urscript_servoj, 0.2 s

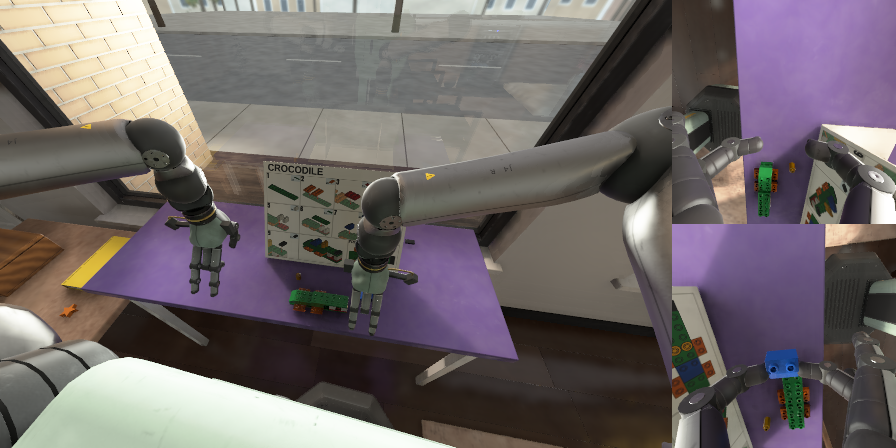R joints 106 10 -108 116 -69 8 13, 392 0 79, -1 0 -100, -100 -3 1, 27, tips 0 -24 128, 23 82 144, 0 20 130, -23 78 145. L joints 126 72 -123 128 -84 9 -32, 395 360 131, 0 0 -100, 100 6 0, 43, tips 0 31 130, 23 -103 129, 0 -29 131, -23 -103 129. Torso joints 594. Base. Camera 132 19 610, 66 14 -73, 21 -98 0
servoj([1.8479, 0.1791, -1.8916, 2.0276, -1.2089, 0.1390, 0.2255]) # right
rq_move(201) # right
set_thumb([0.000, -0.024, 0.128]) # right
set_index([0.023, 0.082, 0.144]) # right
set_middle([0.000, 0.020, 0.130]) # right
set_ring([-0.023, 0.078, 0.145]) # right
servoj([2.1990, 1.2500, -2.1487, 2.2410, -1.4713, 0.1580, -0.5655]) # left
rq_move(169) # left
set_thumb([0.000, 0.031, 0.130]) # left
set_index([0.023, -0.103, 0.129]) # left
set_middle([0.000, -0.029, 0.131]) # left
set_ring([-0.023, -0.103, 0.129]) # left
set_torso([0.594])
set_base([0.000, 0.000, 0.0000])

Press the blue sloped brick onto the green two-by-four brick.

servoj([1.8330, 0.0095, -1.8568, 1.8889, -1.2176, 0.1769, 0.2618]) # right
rq_move(231) # right
set_thumb([0.000, -0.020, 0.126]) # right
set_middle([0.000, 0.013, 0.127]) # right
set_ring([-0.023, 0.079, 0.145]) # right
servoj([2.2015, 1.2498, -2.1470, 2.2423, -1.4733, 0.1613, -0.5643]) # left
rq_move(168) # left
set_index([0.023, -0.103, 0.128]) # left
set_ring([-0.023, -0.103, 0.128]) # left
set_torso([0.593])
set_base([0.000, 0.000, -0.0001])
